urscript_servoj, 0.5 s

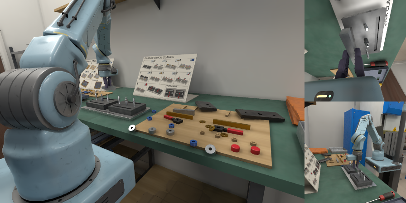R joints -23 45 26 84 -39 65 -54, 517 366 120, 0 1 -100, -100 -2 0, 14. Torso joints 538. Base. Camera -61 -343 267, 79 55 -28, 56 -83 -6
servoj([-0.4036, 0.7791, 0.4506, 1.4734, -0.6818, 1.1344, -0.9465])
rq_move(204)
set_torso([0.538])
set_base([0.000, 0.000, 0.0000])

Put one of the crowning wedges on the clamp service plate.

servoj([-0.4474, 0.8426, 0.4354, 1.4403, -0.6898, 1.0987, -0.8997])
rq_move(226)
set_base([0.000, 0.000, -0.0001])
